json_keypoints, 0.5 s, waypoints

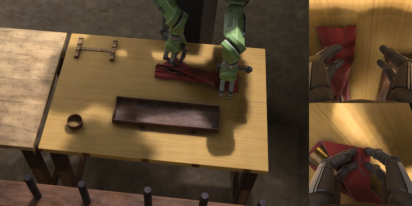R 347 -33 15, 1 0 -100, -81 59 -1, 16, tips 19 -15 146, 18 17 146, -18 16 146, -18 -16 146. L 495 190 50, 0 0 -100, 100 -1 0, 78, tips 18 48 147, 18 -46 147, -18 -47 146, -18 47 147. Base. Camera 1654 54 1589, -56 -8 -83, -13 99 -1
{"right": {"points": [346.7, -33.2, 134.8, 362.0, -43.7, 14.9, 333.0, -22.7, 14.7], "thumb": [18.5, -15.3, 146.3], "index": [18.4, 16.5, 146.0], "middle": [-18.4, 16.2, 146.0], "ring": [-18.4, -15.6, 146.4]}, "left": {"points": [494.7, 190.6, 169.7, 544.1, 189.9, 49.9, 446.1, 190.5, 49.6], "thumb": [18.2, 47.5, 146.6], "index": [18.4, -46.4, 147.0], "middle": [-18.4, -46.7, 146.3], "ring": [-18.4, 47.4, 146.5]}, "base": [0.0, 0.0, 0.000]}

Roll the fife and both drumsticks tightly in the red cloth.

{"right": {"points": [351.2, -37.9, 132.2, 360.7, -44.7, 12.3, 342.2, -31.3, 12.2], "thumb": [18.5, -7.6, 147.2], "index": [18.4, 10.5, 146.9], "middle": [-18.4, 10.2, 146.9], "ring": [-18.4, -8.0, 147.3]}, "left": {"points": [495.1, 190.7, 169.7, 544.3, 189.9, 49.8, 446.2, 190.5, 49.7], "thumb": [18.2, 47.7, 146.4], "index": [18.4, -46.8, 147.0], "middle": [-18.4, -46.2, 146.3], "ring": [-18.4, 48.2, 146.4]}}
